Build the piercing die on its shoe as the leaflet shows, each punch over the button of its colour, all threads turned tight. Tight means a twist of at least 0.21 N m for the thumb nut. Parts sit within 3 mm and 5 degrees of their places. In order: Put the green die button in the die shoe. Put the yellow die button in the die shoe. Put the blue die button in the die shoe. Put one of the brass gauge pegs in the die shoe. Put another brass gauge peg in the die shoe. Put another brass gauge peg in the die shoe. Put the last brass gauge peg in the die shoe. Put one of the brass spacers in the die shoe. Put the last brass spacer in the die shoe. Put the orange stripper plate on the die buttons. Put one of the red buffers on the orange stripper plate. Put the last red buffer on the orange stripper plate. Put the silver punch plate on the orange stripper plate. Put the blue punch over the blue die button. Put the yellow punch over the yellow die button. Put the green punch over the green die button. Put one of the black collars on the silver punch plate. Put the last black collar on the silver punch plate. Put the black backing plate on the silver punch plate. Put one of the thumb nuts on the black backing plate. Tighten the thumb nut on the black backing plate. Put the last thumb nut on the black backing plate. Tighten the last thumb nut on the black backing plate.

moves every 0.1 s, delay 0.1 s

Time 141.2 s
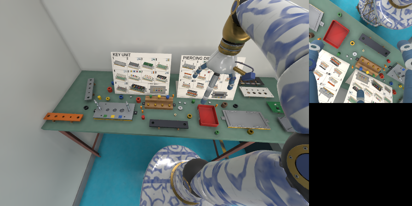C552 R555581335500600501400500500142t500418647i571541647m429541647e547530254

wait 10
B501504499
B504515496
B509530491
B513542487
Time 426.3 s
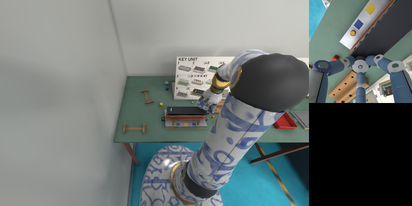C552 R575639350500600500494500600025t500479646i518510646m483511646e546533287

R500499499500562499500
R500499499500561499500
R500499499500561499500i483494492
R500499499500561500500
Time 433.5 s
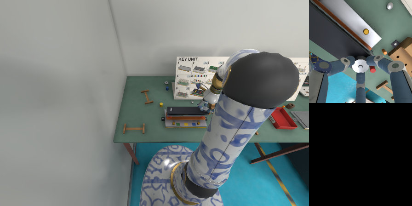C552 R575639350500600500600500510025t500480646i518510646m482511646e543534289

R500499499500561499500
R499499499500561499500
R499499500500561499500
R499499500500561499500
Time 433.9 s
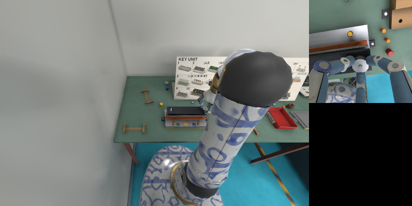C552 R575639350500600500571500429025t500479646i518510646m482511646e541534289

R500499500500557500500
R500499500500549500500t500510496i488493494m510492495
R500499500500534500500t500503499i496498499m503497499
R500499500500517500500t500499500i501500500m500501500
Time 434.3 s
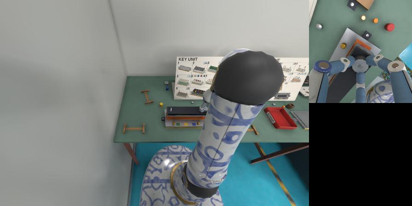C552 R575639350500600500498500400025t500479646i518510646m482511646e539534290

R500500500500499500500t500499500i501500500m499501500
R500500500500482500500t500499499i501501499m499501499
R500500500500462500500t500498500i502501500m498501500
R500500500500447500500t500496500i504502500m497502500
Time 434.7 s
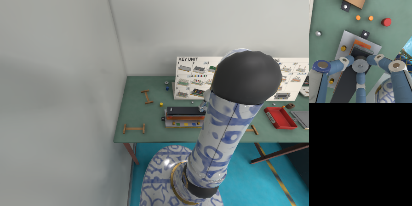C552 R575639350500600500494500400029t500477647i519511646m481512646e539534291

R500500500500441500500t500497500m498501500
R500499500500440501500t500498500m498500500
R500499499500439501500t500499500i501501500m498500500
R500500500500439500500t500499500
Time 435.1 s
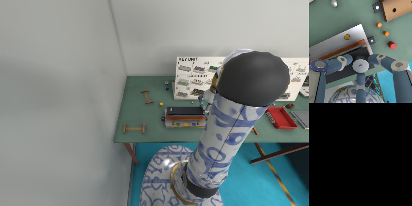C552 R575639350500600500568500427036t500474647i523513646m478513646e541534289

R500500500500439500500
R500500500500439501500m499500501
R500500500500439501500
R500500500500439500500
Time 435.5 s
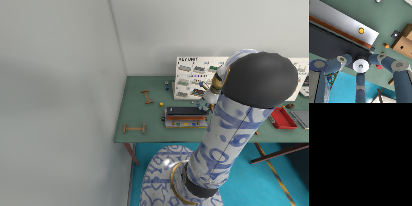C552 R575639350500600500600500505038t500473647i523513646m477513646e543534288

R500499500500439500500
R500499500499440501500
R500500500499439501500
R500501500500439500500
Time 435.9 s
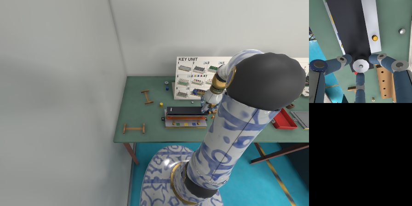C552 R575639350500600500561500580039t500473647i523513646m476513647e545533288

R500500500500440500500
R500499500500440501500
R500500500500439501500
R501500500500438500500
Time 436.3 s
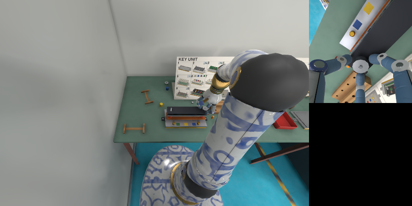C552 R575639350500600500478500598039t500473647i523513646m476513647e547533287

R500500500500439500500
R500500500499439500500
R500500500499439500500
R500500500500439501500
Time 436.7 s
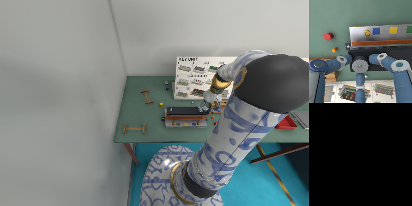C552 R575639350500600500411500545039t500473647i523513646m476513647e548533286

R500499500500440501500
R500499499500442500500t500503500i498499500m503499500
R500500500500451500500t500505500i496498500m505497500
R500500500500464500500t500505500i496498500m505497500
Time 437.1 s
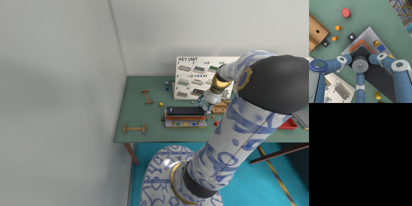C552 R575639350500600500408500462037t500473647i523513646m477513647e550533286

R500500500500481500500t500505500i496498500m505497500
R500500500500493500500t500505500i496498500m501500499
Rt500501500i499500500m503499499
Rt500505497i494496497m509496496
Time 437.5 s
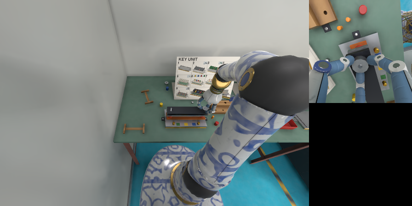C552 R575639350500600500426500433028t500478647i519511647m480511647e550533286

R500500499500503500500t500510495i488492494m515492493
R500500499500514500500t500515493i482489490m521488489
R500499500500528500500t500518492i480488488m523487487
R500499500500544500500t500520490i477487485m525485484
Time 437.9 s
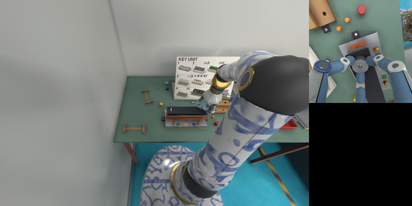C552 R575639350500600500421500439025t500479646i517510646m482510646e550533286

R500499500500556500500t500518491i480489488m521486487
R500499499500561499500t500520490i477487486m524484485
R500499499500561499500t500522488i475485483m527483482
R500499499500561500500t500524486i472483480m529481478
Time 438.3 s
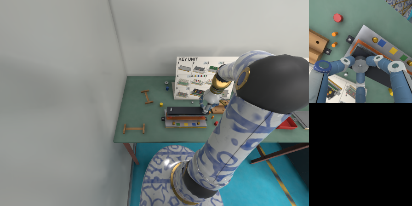C552 R575639350500600500400500507024t500480646i517510646m483510646e549533286

R500499499500561500500
R500499499500561499500t500524487
R500499499500559499500m529481479
R500499499500548500500
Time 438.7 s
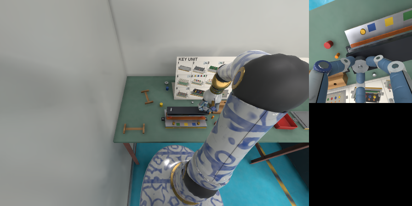C552 R575639350500600500442500581024t500480646i516510646m483511646e547533287

R500499499500538500500
R500499499500531500500
R500499499500529500500
R499499499500529500500m528479479
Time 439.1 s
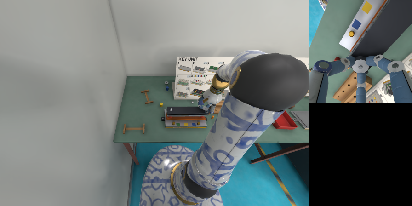C552 R575639350500600500497500600024t500480646i517510646m484512646e546533287

R499499499500528500500
R499499499500522500500i471485480m526477479
R500500500500495500500
hold
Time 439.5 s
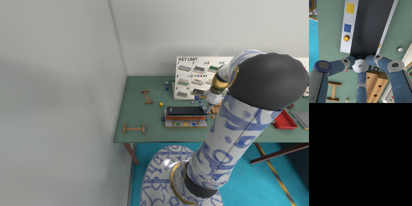C552 R575639350500600500534500594024t500480646i518509646m485512646e546534287

hold
hold
hold
R500499499500509500500
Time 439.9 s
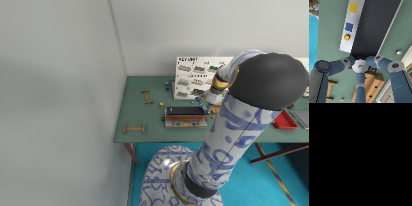C552 R575639350500600500523500597024t500480646i517510645m483511646e546534288

R500499499500518500500
R499499499500521500500m526477479
R499499500500519500500
R499499500500512500500i469487480m524475479
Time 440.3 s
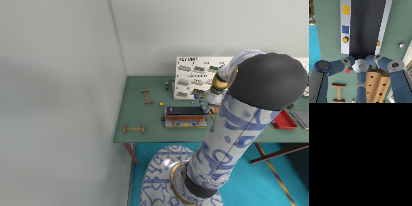C552 R575639350500600500543500590024t500480646i519508646m484512646e546534288

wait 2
Rt500518490i476490486m521483485
Rt500506497i491497496m507493496
Rt500499500i500500501m499500500
Rt500499500i501500500
R499500500t500499500i501501500m498500500
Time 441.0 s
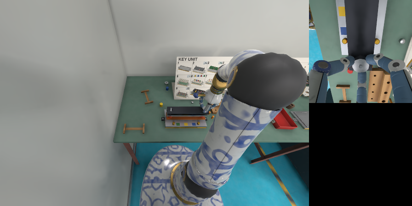C552 R575639350500600500549500587027t500479646i520508646m484513646e545534288

Rt500498500i501501500m498500500
Rt500495500i504503500m494502500
Rt500491500i506505500m491502499
Rt500494500i505505500m492502500
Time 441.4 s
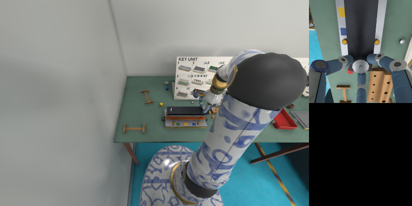C552 R575639350500600500550500587035t500474646i523510646m479515647e545534288

Rm496501500
R500498500i501502500m499500500
R500492500
R499484500t500497500i502502500m498500500
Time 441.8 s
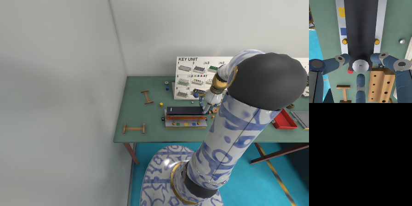C552 R575639350500600500550500587045t500470646i527515646m474516646e545534288

R492478503501496500500
R482476506502491499500
R469485510503487499500
R458496514503484499500
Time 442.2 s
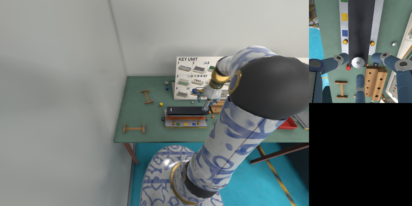C552 R570630352501600502542497591050t500467646i529516646m472516646e544532283

R452504516503482499500
R452507517504481498500
R452508517504481498500
R453509518504482498500
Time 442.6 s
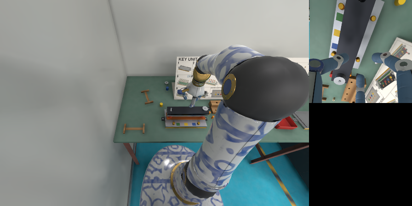C552 R551632359502600508517492598050t500467646i529516646m472516646e540532282

R455509522504482498500
R457510526504481498500
R461511531504481497500
R467512536504482497500
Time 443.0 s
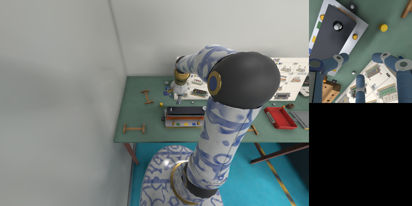C552 R532636369503599513491487599050t500467646i529516646m472516646e537533288

R473512541504482497500
R480513545504482497500
R487514547504482496500
R493515549504482495500
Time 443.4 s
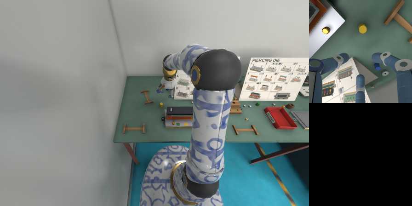C552 R521641386504598519465484592050t500467646i529516646m472516646e533539302

R499515550504481495500
R503514548504482496500
R505512542504485496500
R506511537504488496500
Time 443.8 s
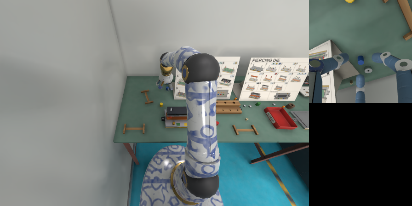C552 R521647406505597524442484579050t500467646i529516646m472516646e532550317

R506511537
R508511540
R509511541500497499500
R509510539500493498500
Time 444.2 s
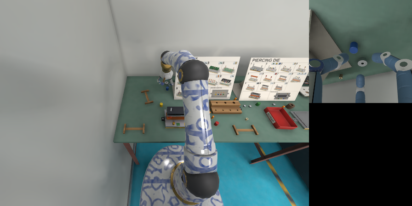C552 R523652422506596526435484574050t500467646i529516646m472516646e533562328

R509509533501490498500
R507507527501490498500
R506504519501493499500
R504504514
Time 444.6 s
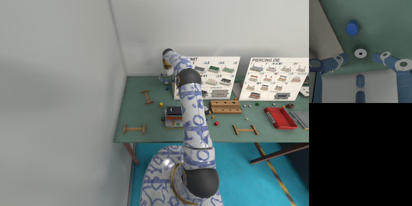C552 R526655435505596527425486564050t500467646i529516646m472516646e534577338

R502502508501499500500
hold
hold
hold
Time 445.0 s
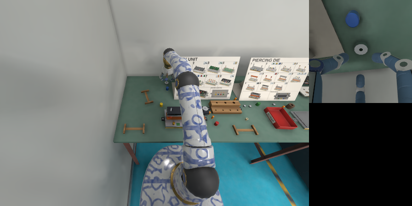C552 R527656437505596527424486563050t500467646i529516646m472516646e534583341

R500505501
R500511503
R500516504
R500516504
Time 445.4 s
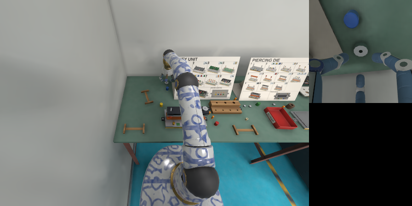C552 R526659438505596528424486563050t500467646i529516646m472516646e534584341

R500514503
R500512501
R501509500
R501505500
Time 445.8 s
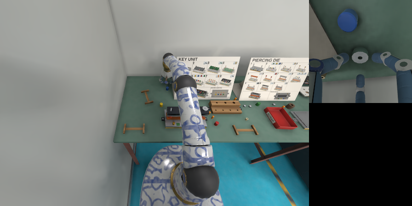C552 R526665439505596528424486563050t500467646i529516646m472516646e534589343

R500502500
hold
Rt500502500i498499500m502499500
Rt500507500i493496500m507496500
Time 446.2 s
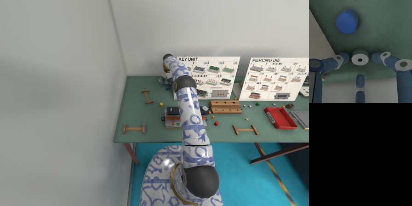C552 R526666439505596528424486563050t500467646i529516646m472516646e534589343

Rt500511500i490494500m510495500
Rt500501500i498499500m502499500
Rt500505498i492496497m508496497
Rt500510496i487492494m513492494
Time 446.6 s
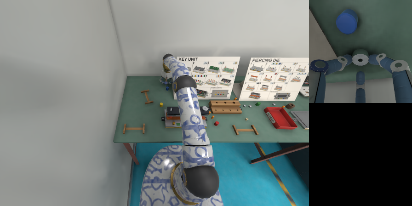C552 R526666439505596528424486563036t500473646i522513647m478513646e534589343

Rt500515495i482490492m517490492
Ri486489493
Rt500513495i489486493
Ri491484493m504498498
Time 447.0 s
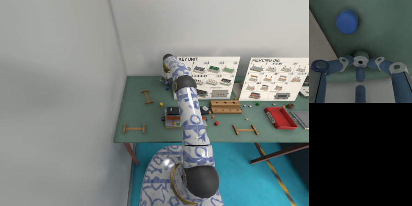C552 R526666439505596528424486563019t500477645i515515645m492505640e534589343

Rt500513495
hold
R500494500i491484493
R500486500500501500500
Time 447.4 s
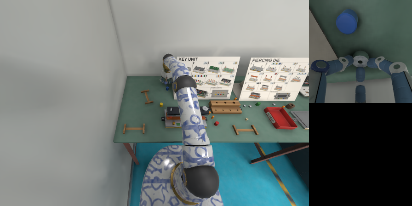C552 R526666439505596528424486563019t500477646i515514645m492504640e534589343

R500476499500503500500i492483493
R499469497500505501500
R496470485500507502500
R494474472500507502500
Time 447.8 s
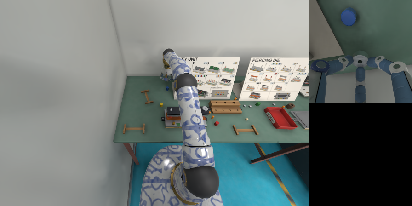C552 R526656438505596528427485567019t500476646i516513645m493504640e534585341

R493481462500505501500i492482493m503499499
R493487458500503500500
R493492456
R494493457499499500500m501500500
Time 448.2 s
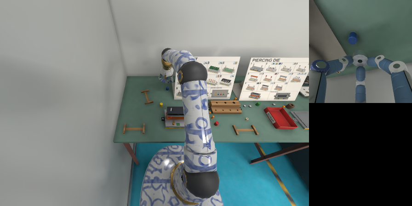C552 R523649423506596528432483571019t500476646i518512646m494504640e533565331

R497494468498494500500t500513495i492483493m499500500
R499495479496490499500t500512495i492485494m500499500
R500495485496485498500i493486494m499500500
R500495484496482498500t500512495
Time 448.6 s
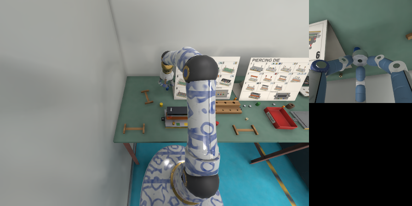C552 R522647411504596526425486565019t500476646i518512646m494504640e534554321

R500493482496481498500t500511496m499501501
R500494481496482498500
R500494482497482498500t500512495
R500494481497481498500
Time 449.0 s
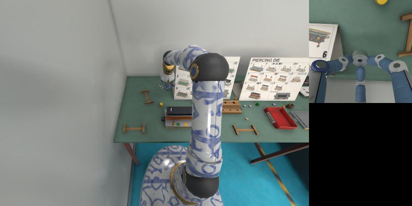C552 R522644403501597523410491543020t500476646i519511646m493504641e538550317

R500493482497481499500
R500494482497481499500t500511496i492487495m499500500
R501494482497481499500
R500494482497482499500
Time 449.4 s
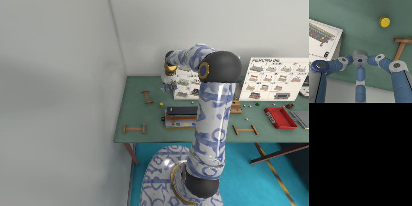C552 R522642395497598519402494517021t500476646i519511646m493504641e542546313

R500493482498481499500
R500494481498481500500
R500494481498481500500t500510496i492488494
R500494482498481500500
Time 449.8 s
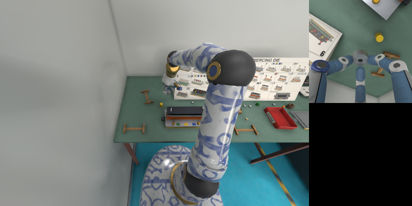C552 R521639388494599515401495490021t500476646i520512647m492504641e545543308

R500493483499481500500m499501500
R500494482499481500500
R500494481499481500500t500511495i491487494m501500500
R500494481499481501500t500512495i490487493m502499499
